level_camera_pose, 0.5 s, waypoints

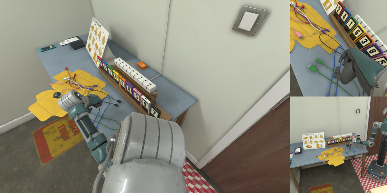R -297 611 459, -7 100 2, 32 0 95, 7, tips 17 31 106, 18 63 107, 6 44 74, -10 40 66, -22 39 60. Base. Head -85 48. Camera 1471, 0 74 67, 100 0 0
R426653365493600502532500595007t500500500i500500500m500500500r500500500l500500500 B500500500 E500500

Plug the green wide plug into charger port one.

R424660364494600503539500592007l501500499
